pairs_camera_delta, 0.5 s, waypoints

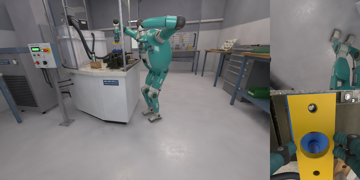R -230 -639 1488, 4 94 34, -22 34 -91, 50, tips 0 -35 145, 12 33 146, -12 33 146. L 96 -331 1010, 21 91 36, -65 -15 74, 126, tips 0 75 145, 12 -74 147, -12 -74 147. Base. Camera 1067, -4 -93 -37

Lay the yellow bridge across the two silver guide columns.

R: position x=+0 y=+7 z=+6 rotation rx=-0.5 ry=-0.1 rz=+0.4 grip=-15 thumb thumb_x=+0 thumb_y=+18 thumb_z=-4 index index_x=+0 index_y=-14 index_z=-3 middle middle_x=+0 middle_y=-14 middle_z=-3 | L: position x=+0 y=+0 z=+0 | base forward=+0 left=+0 turn_left=+0.0
